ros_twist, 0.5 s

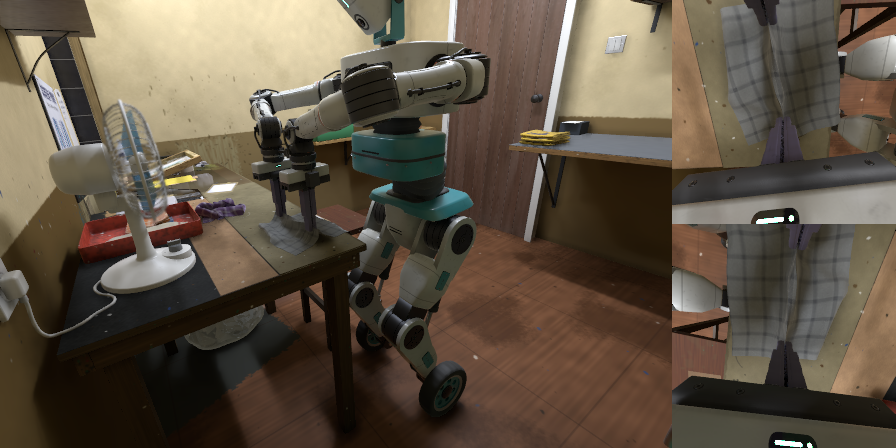R 369 -167 794, -1 0 -100, 100 9 -1, 2. L 350 -1 794, -1 0 -100, -99 -12 1, 2. Base. Camera 707 748 1134, -47 -80 -38, -85 53 -6

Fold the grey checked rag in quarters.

right_twist: {linear: {x: -0.071, y: -0.003, z: 0.092}, angular: {x: -0.01, y: 0.12, z: -0.15}}
right_gripper: {position: 0.003}
left_twist: {linear: {x: -0.038, y: 0.000, z: 0.091}, angular: {x: -0.02, y: 0.12, z: -0.20}}
left_gripper: {position: 0.003}
cmd_vel: {linear: {x: 0.000, y: 0.000}, angular: {z: 0.000}}
